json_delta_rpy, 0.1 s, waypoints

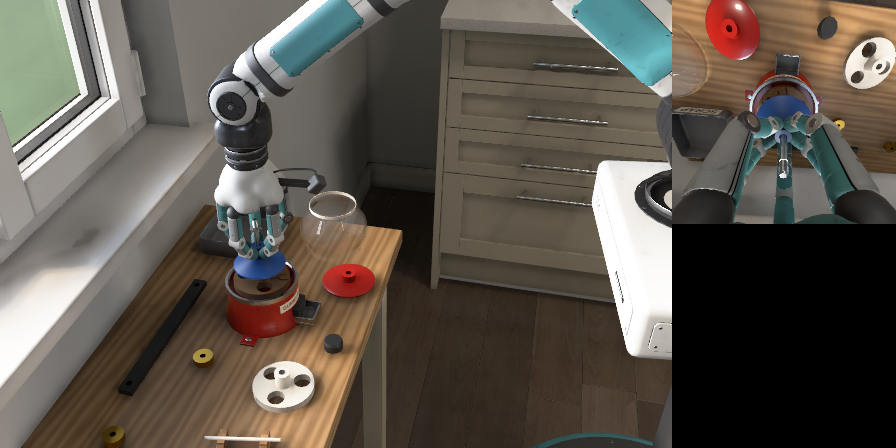R 656 -18 130, 0 0 -100, 83 56 0, 13, tips 0 -15 146, 13 -5 146, 8 11 145, -8 12 146, -14 -4 146. Base. Camera 384 862 801, 14 -81 -57, -99 -14 -4

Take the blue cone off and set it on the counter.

{"arm": {"position": {"x": 0.0, "y": 0.0, "z": 30.0}, "rotation": {"roll": -0.1, "pitch": -0.1, "yaw": 0.8}, "grip": 0.00, "thumb": {"thumb_x": 0.0, "thumb_y": 14.0, "thumb_z": -9.0}, "index": {"index_x": -17.5, "index_y": 7.9, "index_z": -12.3}, "middle": {"middle_x": -11.0, "middle_y": -16.0, "middle_z": -12.0}, "ring": {"ring_x": 11.0, "ring_y": -18.0, "ring_z": -14.0}, "little": {"little_x": 19.9, "little_y": 6.2, "little_z": -13.0}}, "base": {"forward": -0.1, "left": 0.0, "turn_left": 0.0}}
